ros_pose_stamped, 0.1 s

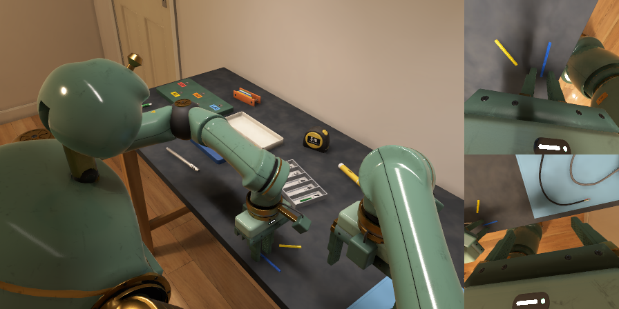R 469 -323 150, 0 0 -100, 0 -100 0, 110. L 458 -96 12, 0 -1 -100, -100 -6 0, 22. Camera 87 -502 659, 48 66 -58, 81 -59 0
right_pose: {position: {x: 0.4690, y: -0.3232, z: 0.1501}, orientation: {x: -1.000, y: 0.000, z: -0.001, w: 0.000}}
right_gripper: {position: 0.1100}
left_pose: {position: {x: 0.4580, y: -0.0958, z: 0.0121}, orientation: {x: 0.729, y: -0.685, z: 0.001, w: 0.003}}
left_gripper: {position: 0.0218}

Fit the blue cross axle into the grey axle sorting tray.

right_pose: {position: {x: 0.4692, y: -0.3231, z: 0.1500}, orientation: {x: -1.000, y: -0.001, z: -0.001, w: 0.000}}
left_pose: {position: {x: 0.4586, y: -0.0960, z: 0.0125}, orientation: {x: 0.729, y: -0.685, z: 0.001, w: 0.003}}
left_gripper: {position: 0.0000}
